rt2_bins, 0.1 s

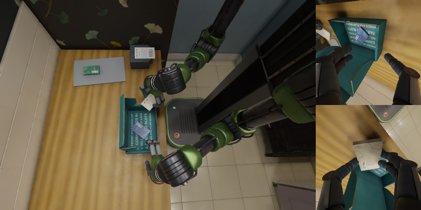R 407 60 987, 8 11 -99, -75 66 2, 46, tips 0 -31 144, 12 35 147, -12 30 146. L 424 306 998, 27 -50 -82, 15 87 -48, 75, tips 0 47 145, 12 -45 146, -12 -45 146. Base. Camera 434 331 1675, -8 -33 -94, -100 5 7

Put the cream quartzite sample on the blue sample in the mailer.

0 136 144 124 127 128 132 192 128 128 128 128 128 128 128 128 128 128 128 128 128 128 128 103 128 128 128 128 128 128 128 128 128 128 128 128
